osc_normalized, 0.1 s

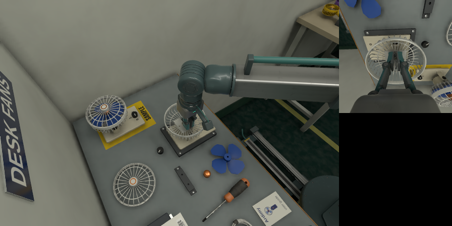R 635 659 916, 0 0 -100, 0 100 0, 7. Base. Camera 340 892 1518, 51 -27 -82, -52 -85 -4

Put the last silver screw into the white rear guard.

[0.000, 0.000, -0.003, 0.000, 0.000, 0.000, 1.00, 0.000, 0.000, 0.000]
